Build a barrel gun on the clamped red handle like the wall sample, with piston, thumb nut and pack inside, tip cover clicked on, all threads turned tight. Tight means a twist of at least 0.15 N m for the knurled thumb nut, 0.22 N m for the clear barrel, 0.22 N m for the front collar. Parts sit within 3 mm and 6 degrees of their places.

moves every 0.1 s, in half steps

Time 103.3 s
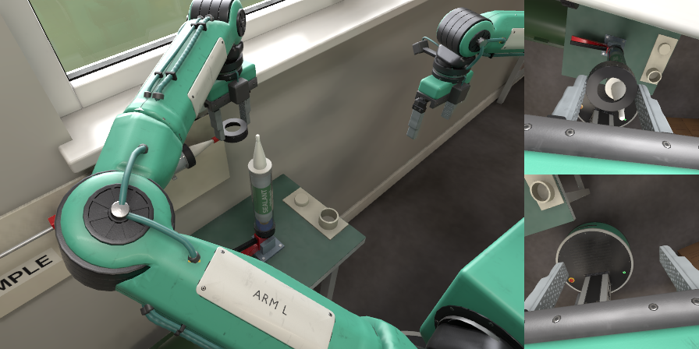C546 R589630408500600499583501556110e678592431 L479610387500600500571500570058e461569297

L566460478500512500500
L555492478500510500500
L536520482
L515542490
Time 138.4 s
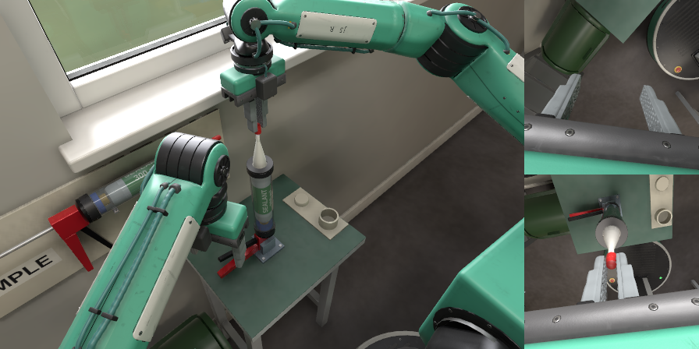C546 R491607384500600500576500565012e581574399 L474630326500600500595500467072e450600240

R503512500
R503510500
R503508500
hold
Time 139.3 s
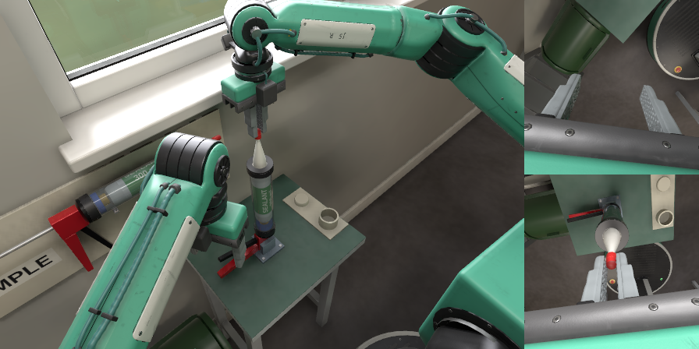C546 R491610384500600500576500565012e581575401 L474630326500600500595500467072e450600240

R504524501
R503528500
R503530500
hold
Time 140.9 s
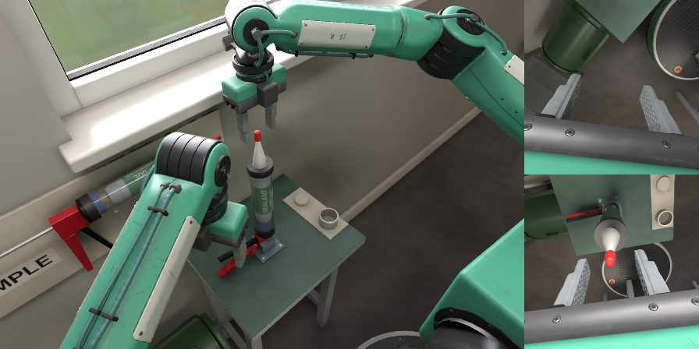C546 R492610384500600500576500565060e581576401 L474630326500600500595500467072e450600240

hold
hold
R503496500
R503476500
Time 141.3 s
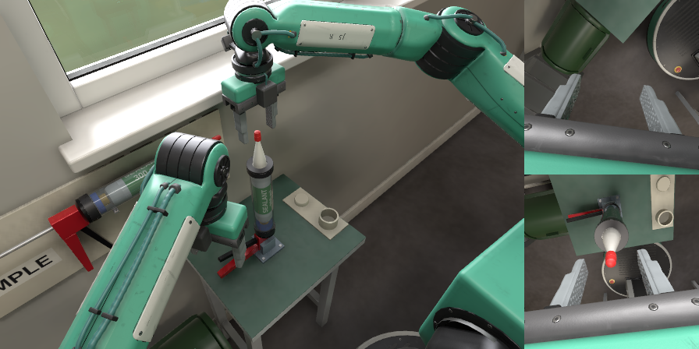C546 R491610384500600500576500565060e581576401 L474630326500600500595500467072e450600240

R508458497
R538466492
R571486487
R597494486
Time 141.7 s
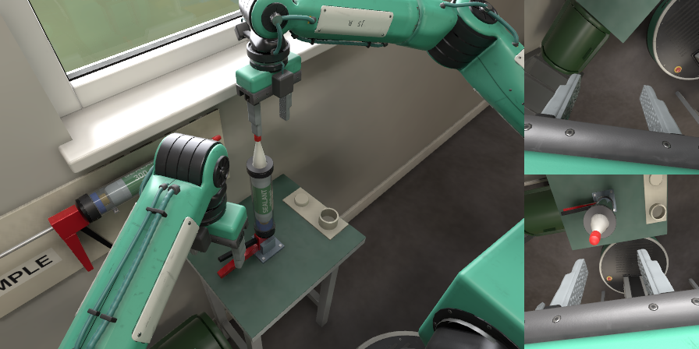C546 R501605382500600500576500565060e586572404 L474630326500600500595500467072e450600240

R609494483e583484555
R613492481
R610492478
R593494481
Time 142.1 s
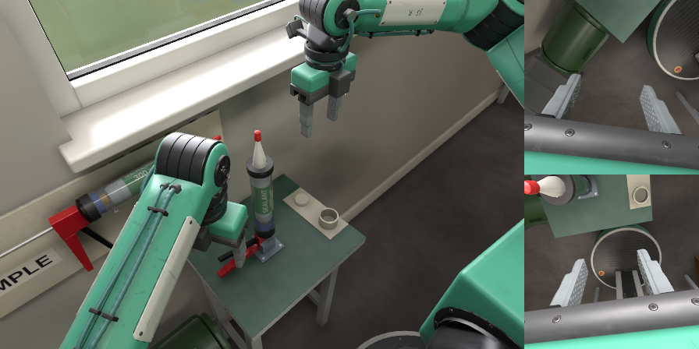C546 R523603378499600500576500565060e604569415 L474630326500600500595500467072e450600240

R571496487
R539496494
hold
hold
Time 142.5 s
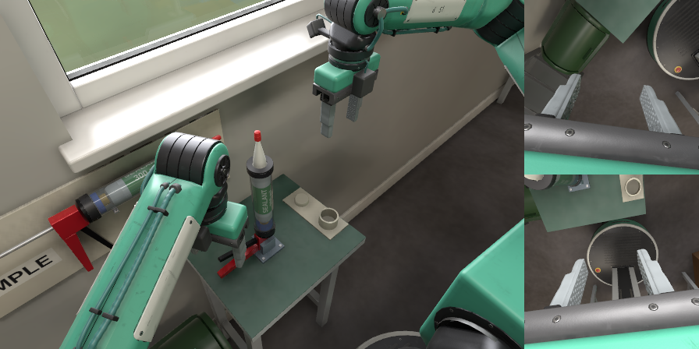C546 R530603377500600500576500565060e611569418 L474630326500600500595500467072e450600240

hold
R504500499
hold
hold
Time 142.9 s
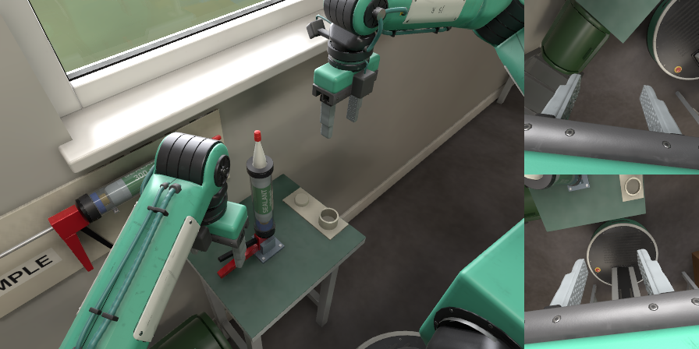C546 R530603377500600500576500565060e611569418 L474630326500600500595500467072e450600240

hold
hold
hold
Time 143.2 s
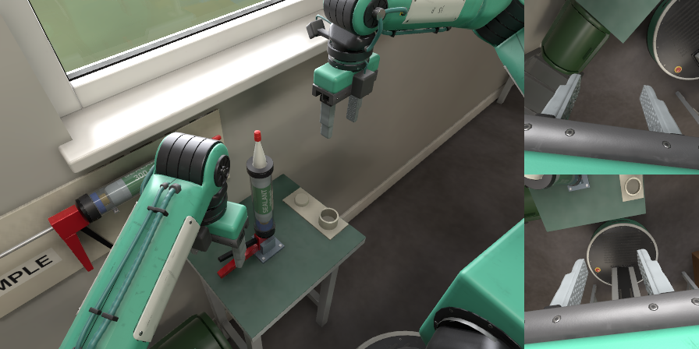C546 R530603377500600500576500565060e611569418 L474630326500600500595500467072e450600240

hold
R503498500
done
